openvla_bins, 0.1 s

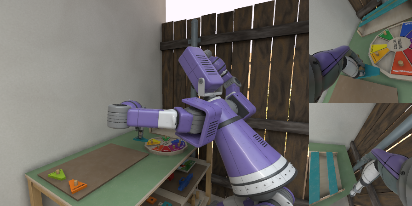R 351 -176 1405, 2 99 14, -21 -14 97, 96, tips 15 -12 123, 21 106 124, 4 106 125, -13 107 122. L -92 213 1116, -5 98 18, 3 19 -98, 7, tips 16 -35 125, 24 -58 126, 6 -56 126, -10 -40 63. Base. Camera 469, -2 -99 -14

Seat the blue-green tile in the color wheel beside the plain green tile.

128 128 128 128 128 128 255 128 128 128 128 128 128 128 128 128 128 128 128 143 126 138 129 154 133 0 128 128 128 128 128 128 128 128 128 128 128 128 128 128 128
